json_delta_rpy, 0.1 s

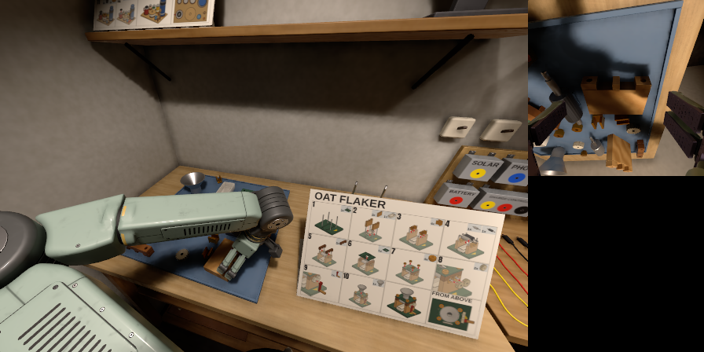R 548 83 77, 17 39 -90, -92 40 0, 120. Base. Camera 245 1 552, 83 1 -56, 1 -100 0

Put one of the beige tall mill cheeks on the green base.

{"arm": {"position": {"x": 0.3, "y": 0.9, "z": -2.1}}}
